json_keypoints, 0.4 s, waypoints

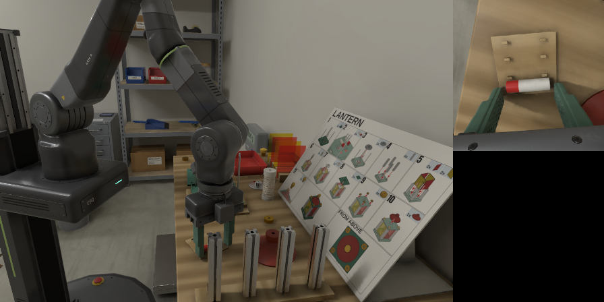R 549 -166 22, 0 0 -100, 67 75 0, 59. Base. Camera 688 -660 406, -22 92 -32, 97 24 3
{"arm": {"points": [549.3, -166.1, 142.4, 522.8, -195.3, 22.3, 575.4, -136.3, 22.4]}, "base": [0.0, 0.0, 0.000]}

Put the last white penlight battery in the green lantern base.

{"arm": {"points": [549.8, -166.2, 155.5, 527.9, -189.6, 35.5, 571.0, -141.8, 35.6]}, "base": [0.2, 0.2, 0.000]}
